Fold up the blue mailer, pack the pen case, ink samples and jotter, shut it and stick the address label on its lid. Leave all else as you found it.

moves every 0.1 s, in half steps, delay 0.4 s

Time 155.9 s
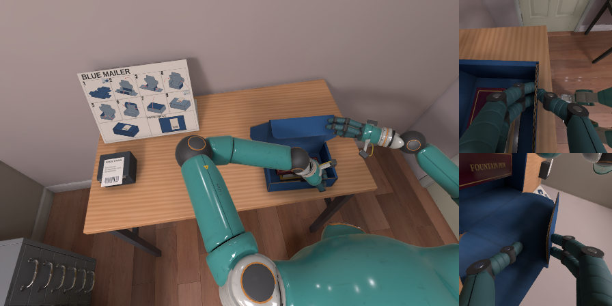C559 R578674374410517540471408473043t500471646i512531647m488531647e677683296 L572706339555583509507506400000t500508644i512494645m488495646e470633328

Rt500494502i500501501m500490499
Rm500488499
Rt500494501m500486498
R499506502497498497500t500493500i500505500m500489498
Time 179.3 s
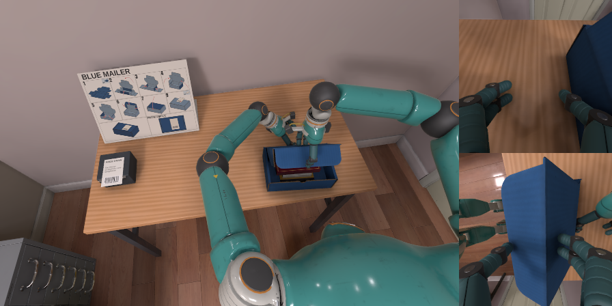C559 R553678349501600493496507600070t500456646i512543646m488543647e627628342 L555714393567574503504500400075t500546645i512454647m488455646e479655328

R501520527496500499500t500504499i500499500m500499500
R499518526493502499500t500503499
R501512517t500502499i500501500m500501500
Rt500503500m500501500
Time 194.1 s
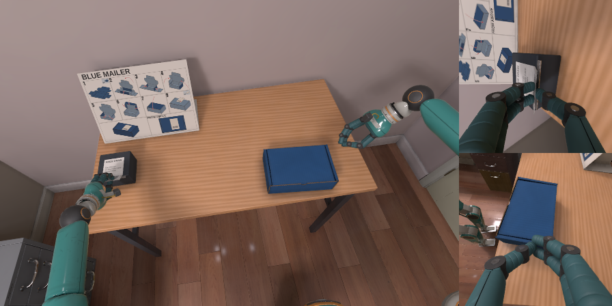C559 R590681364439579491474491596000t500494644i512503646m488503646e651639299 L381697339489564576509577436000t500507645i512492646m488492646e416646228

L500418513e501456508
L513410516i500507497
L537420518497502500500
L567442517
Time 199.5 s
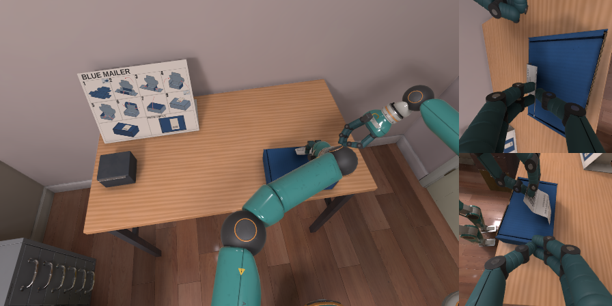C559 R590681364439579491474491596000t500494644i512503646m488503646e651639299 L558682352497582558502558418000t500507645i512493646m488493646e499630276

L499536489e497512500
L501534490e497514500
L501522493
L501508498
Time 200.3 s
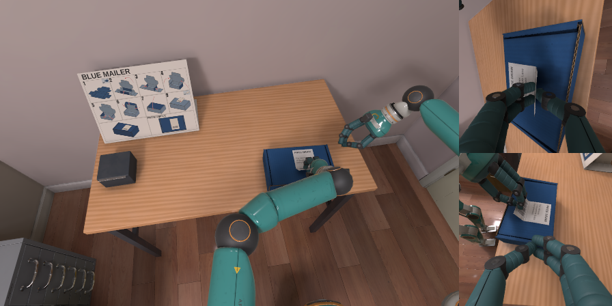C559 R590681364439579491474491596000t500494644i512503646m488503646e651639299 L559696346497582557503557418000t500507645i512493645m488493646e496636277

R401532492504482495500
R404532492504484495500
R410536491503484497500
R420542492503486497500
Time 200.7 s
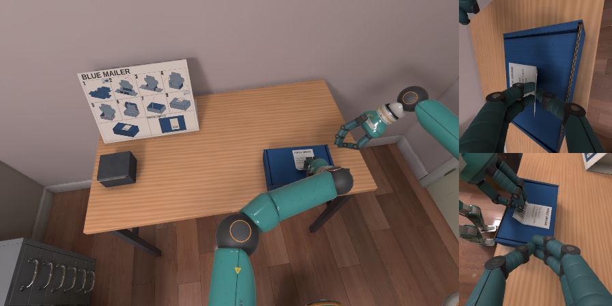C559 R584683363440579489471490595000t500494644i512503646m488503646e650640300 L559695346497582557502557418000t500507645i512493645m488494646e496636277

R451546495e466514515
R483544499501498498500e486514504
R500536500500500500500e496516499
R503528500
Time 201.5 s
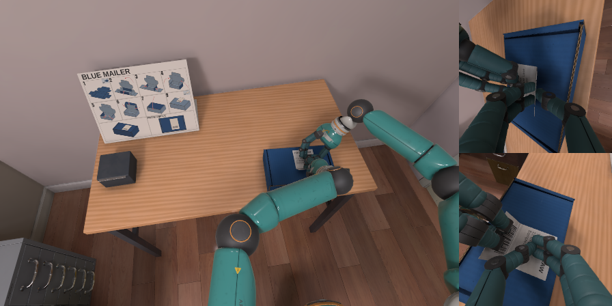C559 R559697362444581484457488589000t500493644i512503646m488501644e633649309 L559696346497582557502557418000t500507645i512493645m488493646e496636277

L500498500t500495498i500503499m500503499
L498498499t500499500i500501500m500501500
L500498497t500501500i500498500m500498500
Rt500501499 L500498497t500503500i500497500m500497500
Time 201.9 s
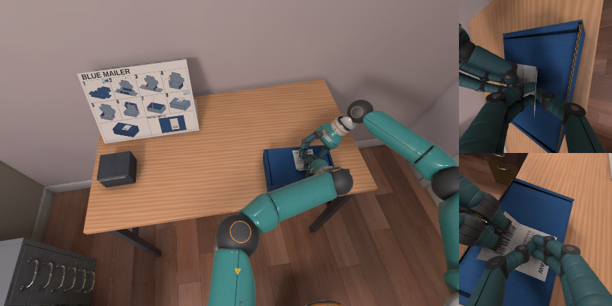C559 R559697362444581484457488589000t500493645i512503646m488501644e633649309 L559696346497582557502557418000t500507645i512493645m488493646e496636277

L500498497t500504499i500496500m500496500
L501498496t500507499i500493500m500493500
Rm500502502 L500498494t500507498m500494500
L501496493t500506499i500496501
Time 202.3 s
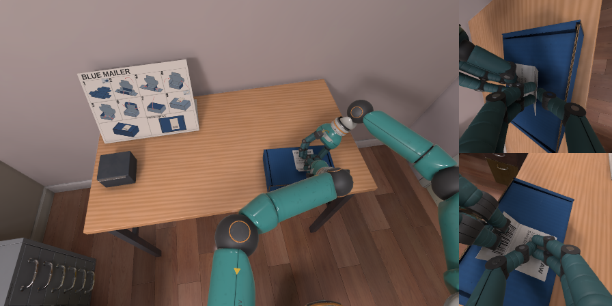C559 R559697362444581484457488589000t500494645i512503646m488501644e633649309 L559696345497582557502557418000t500509646i512492646m488492646e495636277

L502496491t500504499i500497501m500497500
L502496491
L503496490
Rt500501500 L502496488
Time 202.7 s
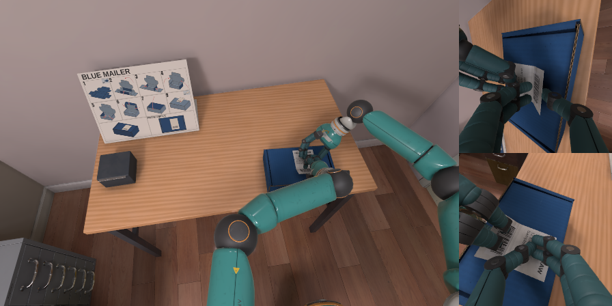C559 R559697362444581484457488589000t500493645i512502646m488500643e633649309 L559696345497582558502558418014t500517646i512486646m488486646e495636277

hold
Rm500504503 Lt500500499
Rt500501499
Lt500499499
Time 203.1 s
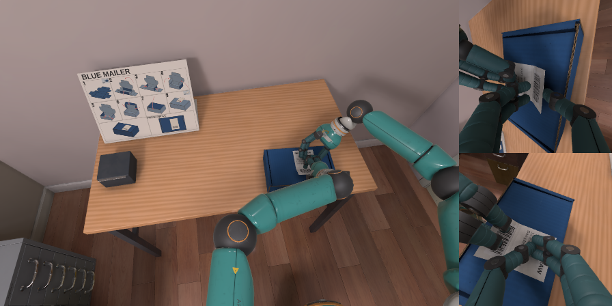C559 R559698361444581484457488589000t500493645i512502646m488499643e633649309 L559696344497582558503558418018t500519645i512484647m488484646e495636277

Lt500499500
Rm500504503 Lt500499501
L500504506t500499501
L500504506
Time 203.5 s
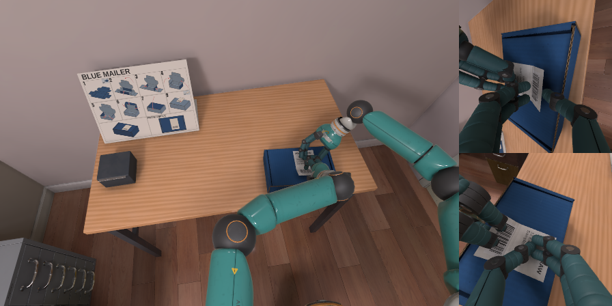C559 R559698361444581484457488589000t500492644i512502646m488500643e633649309 L559695342497582558502558418018t500519645i512484647m488484646e494635277

hold
hold
R507514498t500500499 L494494476t500504500i500495500m500495500
R508504497t500497500i500504500m500509504 L481486452t500513500i500487500m500487500
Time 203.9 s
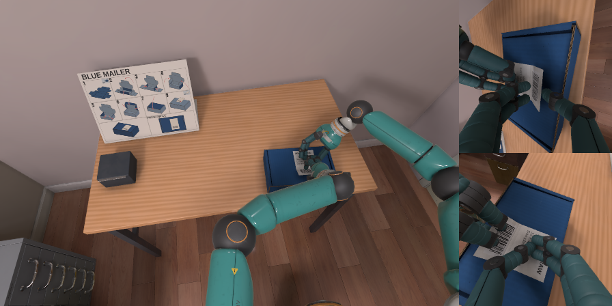C559 R559698361444581484457488589000t500492644i512502646m488499642e633649309 L559695343497582557502557418017t500518645i512484647m488484646e494635277

R508494497t500490501i500511501m500516504 L446474462t500521500i500479500m500479500
R507484495498502499500t500486501i500515500m500519503 L414466484e410470491
R504474493501504496500t500489501i500513501m500516502 L396464495m500489500e401468484
R502474488501506490500m500508500 L392470494500500500500e400474475
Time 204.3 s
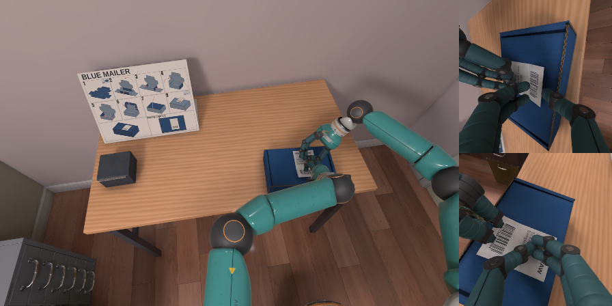C559 R559697361444581483457489589000t500492644i512502646m488501643e633649309 L558695339497582557502557418021t500519645i512482647m488482646e493635277

R499484483501512483500t500499500i500504500m500503500 L392478494e403482469
R497494479501518474500i500502500 L390482496e405486464
R495502478502520470500 L390488496e409490459
R497498479502520470500m500499500 L398488497e420490455
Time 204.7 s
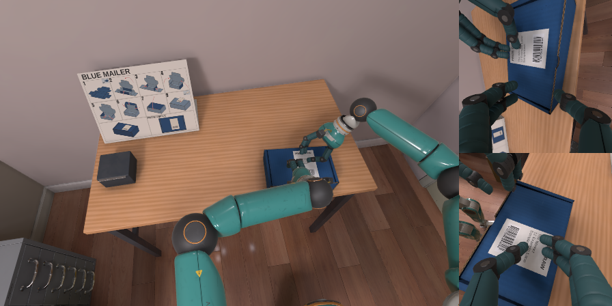C559 R561693359448584485459491591022t500479645i512517647m488520647e636645308 L536687335497582558502558418059t500539645i512463647m488463646e469628274

R495500478501520472500t500501500 L436492498
R495500478501520472500 L479496500
R498506477500520469500
R496502480502520470500
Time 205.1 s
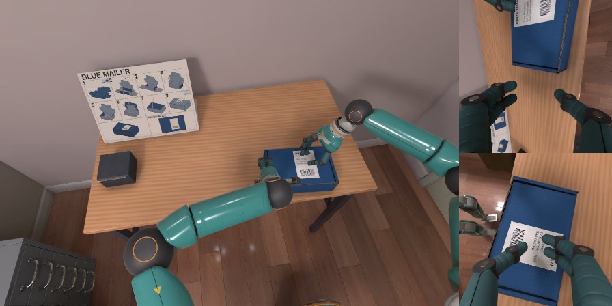C559 R560692355465593493471496596023t500479645i512519647m488520647e636640309 L512683334498582557503557418059t500539645i512463647m488462646e449626265

R494502479502520470500
R494504479502518473500
R498516487503512481500 L500502500
R501530493501506490500
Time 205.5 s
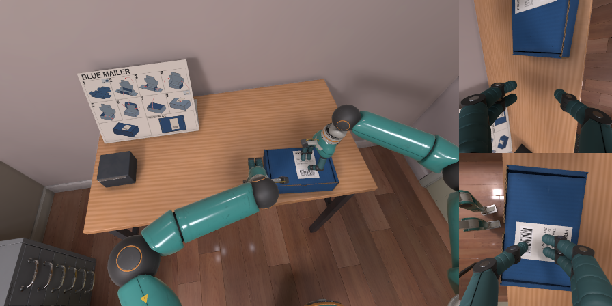C559 R560692351485599498486500599022t500480645i512519647m488519647e631636311 L510683334498582557503557418059t500539645i512463647m488462646e447625264

R500536497
R500534500
R500522503
R502510504
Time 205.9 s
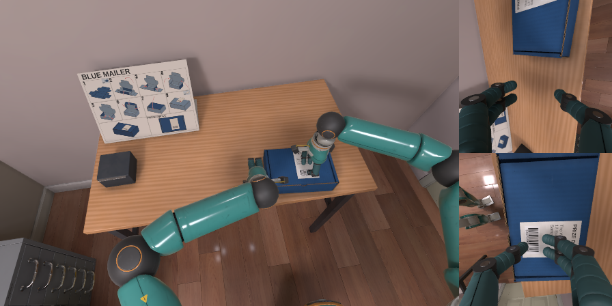C559 R560694348499600500495499600022t500480645i512519647m488519647e626635312 L510683334497582557503557418059t500539645i512463647m488462646e447625264

R500494518i500502501
R499478536t500501501
R497482547
R498504546
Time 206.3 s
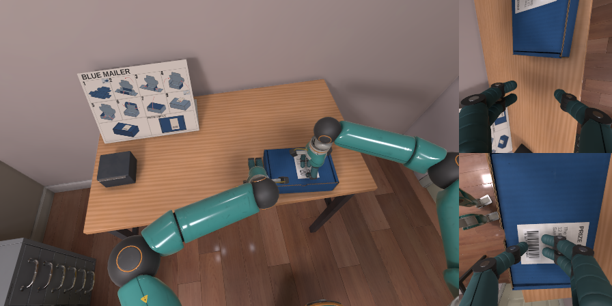C559 R560699348500600501496499600021t500480645i512517646m488518646e625638312 L510683334497582557503557418059t500539645i512463647m488462646e447625264

R499520528
R499524510
R500516503e499500502
R500516500
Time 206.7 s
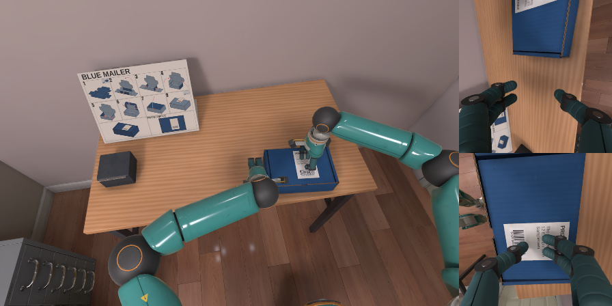C559 R559696356500600500496500600021t500480646i512519647m488519647e622637314 L510683334497582557503557418059t500539645i512463647m488462646e447625264

hold
Rt500499499m500502501
hold
R500514500i500503501m500503502
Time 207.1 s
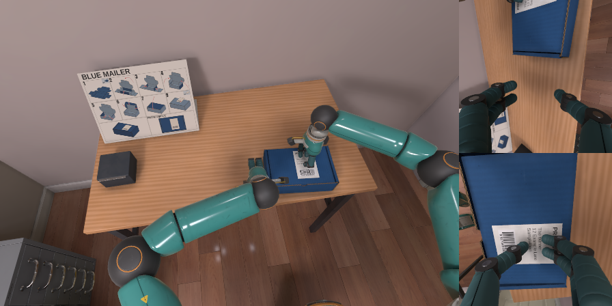C559 R559698358500600500495500600020t500480646i512518646m488518646e619638314 L510683334497582557503557418059t500539645i512463647m488462646e447625264

R500514500m500504502
Rt500501500
Ri500505502m500505502
Ri500501501m500501501 L499498502
Rt500505499i500498500m500498500
hold
Rt500504499i500499500m500499500
Rt500501500m500501501
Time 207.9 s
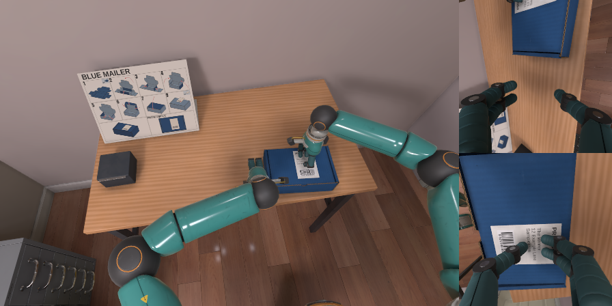C559 R559698359500600501496499600020t500479645i512517646m488517645e619637314 L510683334497582557503557418059t500539645i512463647m488462646e447625264

R501492496t500498500i500503501m500503501
R502452494t500491501i500509501m500509501
R512418495t500484501i500516501m500516501 L500500500
R531412492t500484501i500517501m500516501
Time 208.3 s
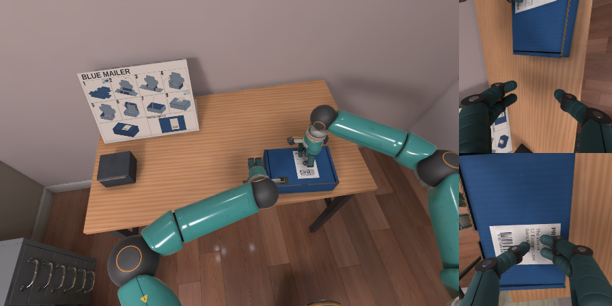C559 R559698359500600501496499600015t500483644i512515645m488515645e619637314 L510683334497582557503557418059t500539645i512463647m488462646e447625264

R553428490
R569440488i500506500m500506500
R577448487
R577448487e559464471
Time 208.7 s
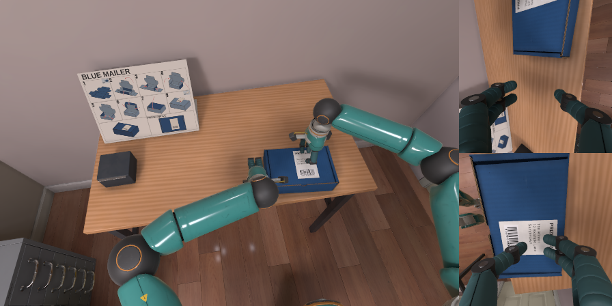C559 R561687358500600500495500600036t500472645i512526646m488526646e622631313 L509682334497582557503557418059t500539645i512463647m488462646e447625264

R559462490e545472475
R528482495
hold
hold
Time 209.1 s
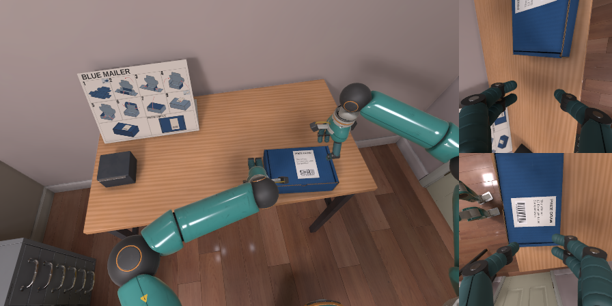C559 R576673355500600500495500600052t500465645i512534647m488534647e636624308 L510683334497582557503557418059t500539645i512463647m488462646e447625264

hold
hold
hold
hold
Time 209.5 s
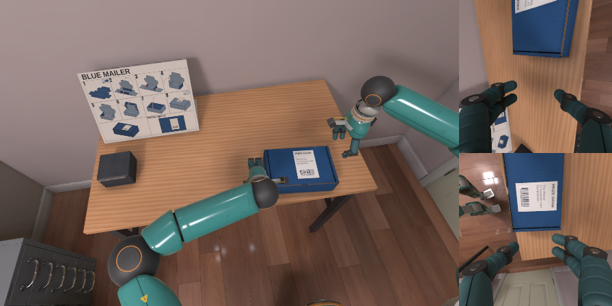C559 R582670354500600500495500600052t500465645i512534647m488534647e638623306 L510683334497582557503557418059t500539645i512463647m488462646e447625264

hold
hold
hold
hold
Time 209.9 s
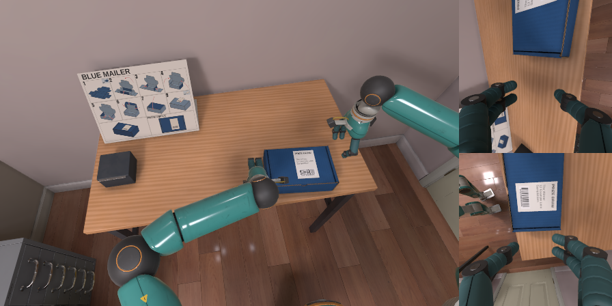C559 R582670354500600500496500600052t500465645i512534647m488534647e638623306 L510683334497582557503557418059t500539645i512463647m488462646e447625264

hold
hold
hold
hold
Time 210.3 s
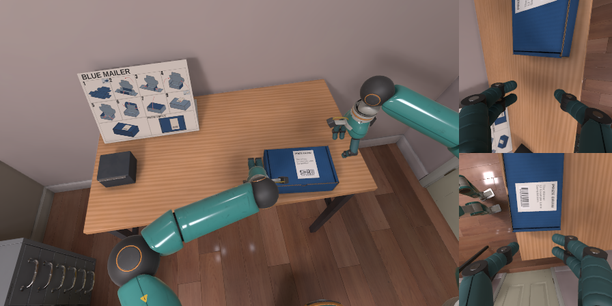C559 R582670354500600500496500600052t500465645i512534647m488534647e638623306 L510683334497582557503557418059t500539645i512463647m488462646e447625264

done
